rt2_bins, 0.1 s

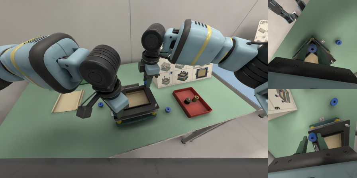R 514 -65 1011, 1 1 -100, -98 -19 -1, 34. L 353 69 1010, 1 0 -100, 72 69 1, 34. Base. Head 0 49. Camera 179 0 1338, 66 0 -75, 0 -100 0

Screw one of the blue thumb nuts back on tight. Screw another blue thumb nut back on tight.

0 128 128 128 127 128 174 161 128 128 128 127 128 173 162 128 128 128 128 128
